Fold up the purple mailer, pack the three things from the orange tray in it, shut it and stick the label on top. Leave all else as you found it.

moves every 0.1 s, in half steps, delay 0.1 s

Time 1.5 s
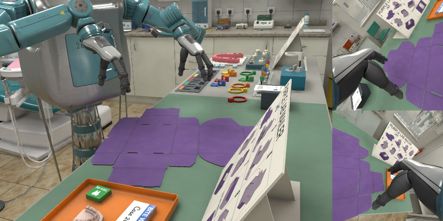C521 R460561466500600500571500429096t515488623i521606624m504606625e381528446 L519569520500600500429500570096t515512623i521394624m504394625e525547603

hold
Rm500498500
Ri498500500m500481499
Ri496500500m500456485
Ri495500500m501445462
Rm502460457
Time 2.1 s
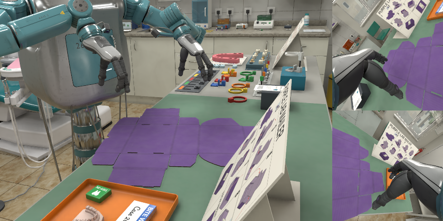C521 R460561466500600500571500430085t515488623i518605624m504571617e381528446 L519569520500600500429500570096t515512623i521394624m504394625e525547603

Ri498500500m502483470
hold
Rm500499493
Rm500500495
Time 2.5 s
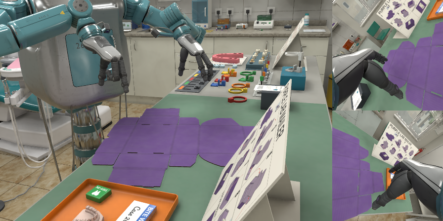C521 R460561466500600500571500430071t515488623i516605624m506544579e381528446 L519569520500600500429500570096t515512623i521394624m504394625e525547603

Lm500502500
Li498500500m500519499
Li496500500m500544485
Li495500500m501555462
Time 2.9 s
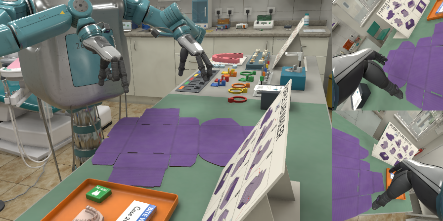C521 R460561466500600500571500430072t515488623i516605624m506544575e381528446 L519569520500600500429500570096t515512623i520394624m504407625e525547603

Lm502540457
Li498500500m502517470
hold
Lm500501494
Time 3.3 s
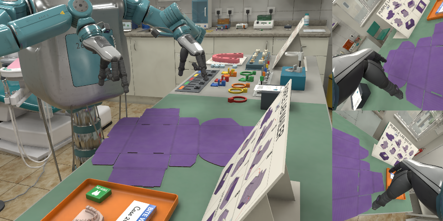C521 R460561466500600500571500430072t515488623i516605624m506544575e381528446 L519569520500600500429500570072t515512623i516395624m506456580e525547603

Li500501500m500500495
R499508498500490500500t500506501i500495501 L501502502500504500500t500494501i500506501
R498520494500476497500t500511501i500489501 L502508506497512500500t500489501i500511501
R496528491499466496500t500512501i500488501 L503510508497518500500t500488501i500514498
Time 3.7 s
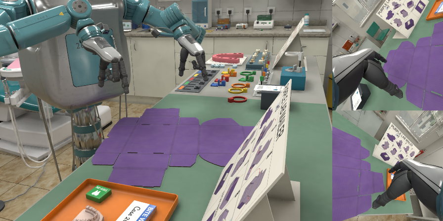C521 R460562466500600500575500433066t515491624i516602625m506544575e380528446 L519570521500600500431500572066t515509624i516399625m506456575e525547603

R493532490499464496500t500511499i500487495 L501510509497520500500t500489499i500514492
R495532489499464496500t500511493i500487487 L503510508496518498500t500490493i500513484
R496532491502464496500t500512485i500487483 L503512508496518498500t500488485i501511485
R496532491502464496500t501510484i501490488 L503512508497518500500t501489484i501509491
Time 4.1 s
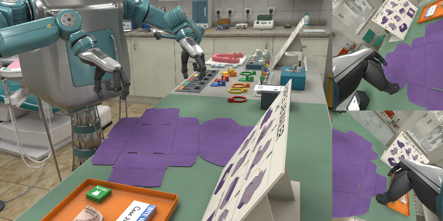C521 R459569464503600500590497455040t515508621i516582616m506544574e370530446 L520572522501600497441503581040t516493621i516420613m506456574e525546610

R496532491500464497500t501509489i501497495 L503510508497518500500t500490489i500504498
R496532491500464497500t500505495i500497499 L503510508497518500500t500495495i500502500
R496530488499464496500t500503498 L503512508497518500500t500497498i500501500
R495530489501464494500t500502499 L503512508497518500500
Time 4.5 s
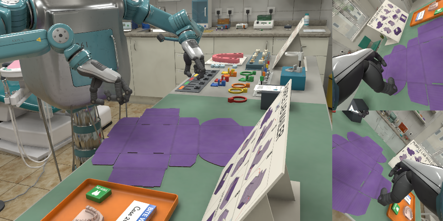C521 R459575462505600502598496481026t516518607i516575608m506544574e362531447 L520574524501600495453505588026t516482607i516426608m506456574e524545616

R495532489502464496500t500505499i501495498m500500498 L503512508497520500500t500497499i500504498m500500498
R496532491500464497500t500501500i500498499m500500499 L503510508497520500500t500499500i500502500m500500499
R497532490499464496500i500501500m500500501 L503510508497518500500i500499500m500500501
R496530488499464496500m500500501 L503510508496518498500m500500501
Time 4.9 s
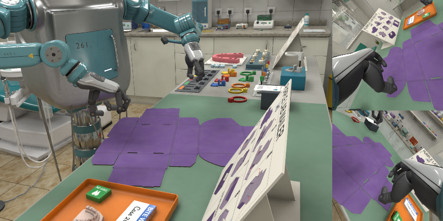C521 R458582460507600504599493508022t516521606i517572607m506544573e359532447 L521577525501600493466507594023t516480606i517428607m506456573e524544622

R495532489500462497500 L503510508496518498500
R496532491500462497500e512506499 L503512508497518500500
R497532490499464496500 L503512508497518500500
R497530490499464496500 L503512508497518500500
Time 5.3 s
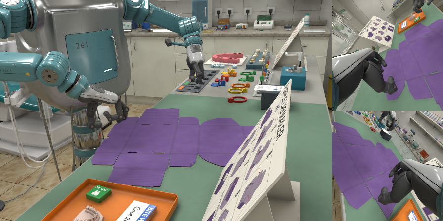C521 R457589457508599506593490534024t516520606i517574607m506544574e360533447 L522579527501600491479509597024t516480606i517426607m506456574e523542627

R496530491499464496500 L503510508497518500500
R497532490499462496500 L503510508497518500500
R497536490498462497500 L503512508497520500500
R497548492499464498500 L503512508497518500500
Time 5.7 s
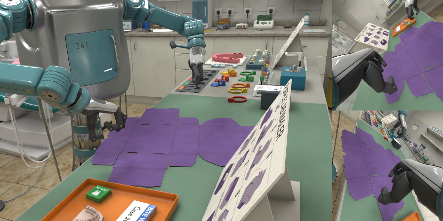C521 R456596455510599509580487558024t516520606i517574607m506544574e365538448 L522581528500599488493512599024t516480606i517426607m506456574e523540630

R498564494500468497500 L503510508497518500500
R500568497500478497500 L502510506497516500500
R504560499499490498500 L501508504499512498500
R503540500 L502504503499508498500
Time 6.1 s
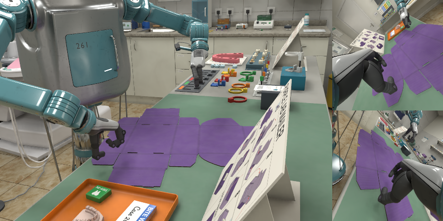C521 R456609454510599511567485573024t516520606i517574607m506544574e373545451 L523584530499599486505514599024t516480606i517426607m506456574e523539632

R500518500
hold
hold
R500502500
R502512499
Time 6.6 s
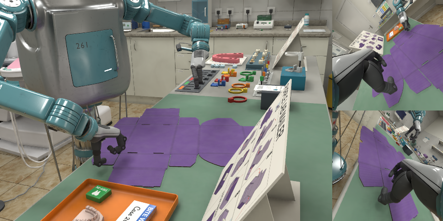C521 R456612454510599511567486573024t516520606i517574607m506544574e375547452 L523584530499599486508514599024t516480606i517426607m506456574e523539632

R504524499e512504504
R508524504
R510518507
R514510512
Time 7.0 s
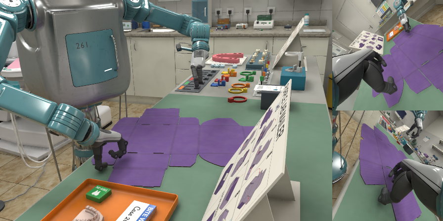C521 R457616455510599511567486573024t516520606i517574607m506544574e377548453 L523584530499599486508514599024t516480606i517426607m506456574e523539632

R519504516
R522502521
R523502525
R528502532t500500501
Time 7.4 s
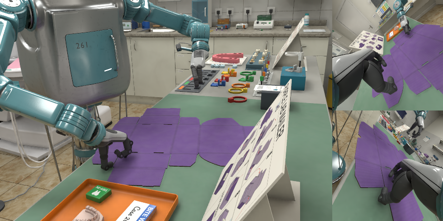C521 R461617458509599510567486573024t516520606i517574607m506544574e380549454 L523584530499599486508514599024t516480606i517426607m506456574e523539632

R532502538
R534502542
R534504542
R536504543 L500500500
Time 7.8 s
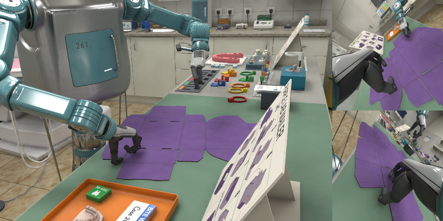C521 R467617465509599510567486573024t516520606i517574607m506544574e384550455 L523584530499599486508514599024t516480606i517426607m506456574e523539632

R533504543e527502508
R529504538
R526502533t501500501
R520502525
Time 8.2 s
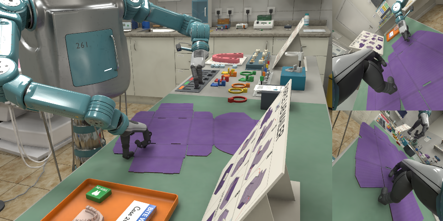C521 R474617473509599510567486573024t516520606i517574607m506544574e389551456 L523584530499599486508514599024t516480606i517426607m506456574e522539632

R513500518
R502492506
R493474497 L502502496
R495444493500502500500t500500499 L516506474
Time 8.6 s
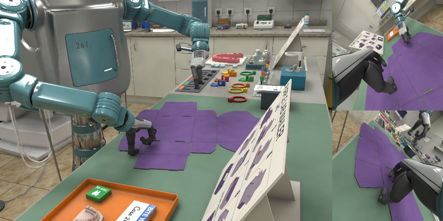C521 R477616477509599510567486573024t517520607i517574607m506544574e391551457 L523584530499599486508514599024t516480606i517426607m506456574e522539632

R505422494498506501500 L531512451501502502500
R522428489498516504500 L540516439
R536448485497526507500e518460485 L542516438500502500500
R542464483496530508500e527464490 L542516438
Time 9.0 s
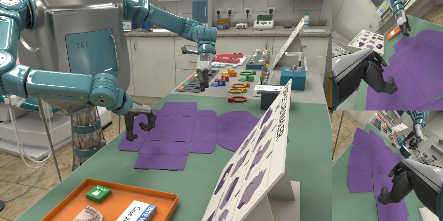C521 R478603475509599508571488569024t517520606i517574607m506544574e389545453 L529586521498599487509514599024t516480606i517426607m506456574e524543622

R542474483494530509500 L542516438499502498500
R542480483494530509500 L542516438
R541482481493530507500 L540514442499502498500
R534484486495524506500 L533512452
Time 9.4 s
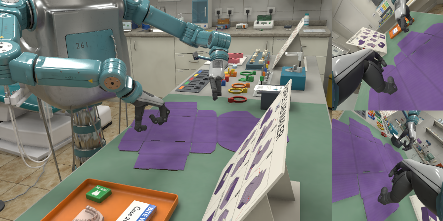C521 R487597471503600503585496552024t517520606i517574607m506544574e396538452 L538590508498599486510514599024t516480606i517426607m506456574e524547607

R525488490496518505500 L525510465
R514494495498510501500 L512504482
hold
L500500500
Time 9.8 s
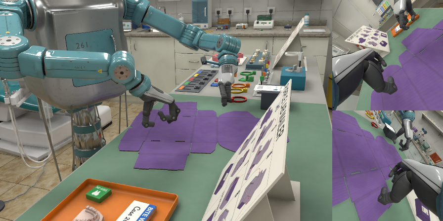C521 R492594468500600500592500540024t517520606i517574607m506544574e401535453 L543592500498599486511514598024t516480606i517426607m506456574e524548597

hold
B500500501
B500497507
B500491518
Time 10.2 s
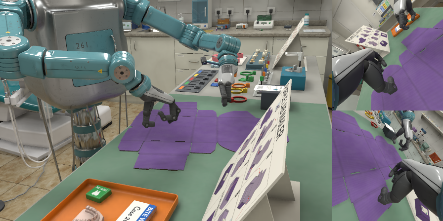C521 R493594469500600500592499540024t517520606i517574607m506544574e401535453 L543592501498599486511514598024t516480606i517426607m506456574e524548597

B499484531
B499478543
B500473554
B500469562
